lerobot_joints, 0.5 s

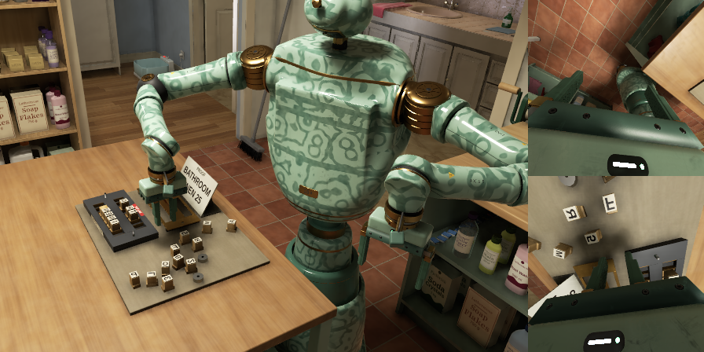R joints 73 56 -83 110 104 -99 18, 434 -269 79, 0 0 -100, 92 -39 0, 32. L joints 77 70 -71 121 123 -116 89, 396 322 182, 0 0 -100, 0 -100 0, 110. Torso joints 348. Base. Camera 1166 506 799, -73 -47 -49, -56 83 4
{"right_j1.pos": 73.0, "right_j2.pos": 55.8, "right_j3.pos": -83.1, "right_j4.pos": 110.0, "right_j5.pos": 103.7, "right_j6.pos": -99.4, "right_j7.pos": 17.8, "right_grip.pos": 29, "left_j1.pos": 76.7, "left_j2.pos": 69.7, "left_j3.pos": -70.5, "left_j4.pos": 121.4, "left_j5.pos": 123.2, "left_j6.pos": -115.7, "left_j7.pos": 88.9, "left_grip.pos": 100, "t1.pos": 348.2, "forward.pos": 0.0, "left.pos": 0.0, "turn_left.pos": 0.0}

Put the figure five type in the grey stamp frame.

{"right_j1.pos": 72.5, "right_j2.pos": 50.3, "right_j3.pos": -85.7, "right_j4.pos": 113.7, "right_j5.pos": 101.5, "right_j6.pos": -100.3, "right_j7.pos": 28.5, "right_grip.pos": 29, "left_j1.pos": 76.6, "left_j2.pos": 69.7, "left_j3.pos": -70.5, "left_j4.pos": 121.4, "left_j5.pos": 123.2, "left_j6.pos": -115.7, "left_j7.pos": 88.9, "left_grip.pos": 100, "t1.pos": 348.2, "forward.pos": 0.0, "left.pos": -0.1, "turn_left.pos": 0.0}
